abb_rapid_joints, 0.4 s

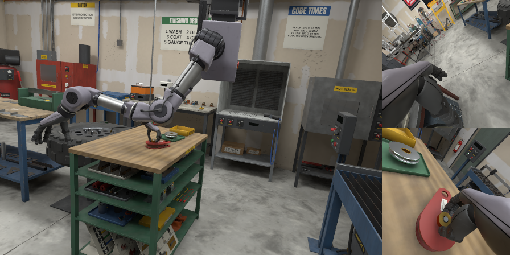R joints 33 3 32 -11 -100 159, 429 -361 50, 0 0 -100, -94 -34 0, 29, tips 13 27 124, 23 71 125, 5 70 125, -12 65 122, -32 66 110. L joints 21 21 81 23 -66 -4, 593 425 220, 0 0 -100, -100 0 0, 96, tips 15 12 123, 26 -105 124, 5 -106 125, -16 -106 122, -40 -102 103. Torso joints 700. Base. Camera -73 1285 536, 14 -97 -21, -98 -16 9
T_ROB_R: MoveAbsJ [32.9,2.6,32.0,-10.9,-99.7,159.4], vmax, fine, tool0;
T_ROB_R: g_MoveTo 29.0;
T_ROB_R: Set_thumb [13.3,26.7,124.0];
T_ROB_R: Set_index [22.6,70.9,125.3];
T_ROB_R: Set_middle [5.0,70.3,125.0];
T_ROB_R: Set_ring [-12.4,64.9,121.8];
T_ROB_R: Set_little [-32.0,66.0,109.5];
T_ROB_L: MoveAbsJ [21.4,21.4,81.0,22.6,-66.1,-3.6], vmax, fine, tool0;
T_ROB_L: g_MoveTo 96.0;
T_ROB_L: Set_thumb [15.0,12.0,123.1];
T_ROB_L: Set_index [25.9,-105.4,124.4];
T_ROB_L: Set_middle [5.0,-106.2,125.3];
T_ROB_L: Set_ring [-16.1,-106.3,121.7];
T_ROB_L: Set_little [-39.7,-102.0,103.2];
Set_torso [700.4];
Set_base [0.0,0.0,0.0];

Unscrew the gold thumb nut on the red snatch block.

T_ROB_R: MoveAbsJ [13.8,-1.7,58.5,-36.3,-86.9,115.6], vmax, fine, tool0;
T_ROB_R: g_MoveTo 14.0;
T_ROB_R: Set_thumb [19.0,62.0,109.1];
T_ROB_R: Set_index [20.6,48.9,118.4];
T_ROB_R: Set_middle [5.0,59.3,121.1];
T_ROB_R: Set_ring [-12.6,64.1,121.8];
T_ROB_R: Set_little [-31.4,64.7,109.5];
T_ROB_L: MoveAbsJ [21.4,21.3,81.0,22.6,-66.0,-3.6], vmax, fine, tool0;
Set_base [-0.1,-0.2,0.0];
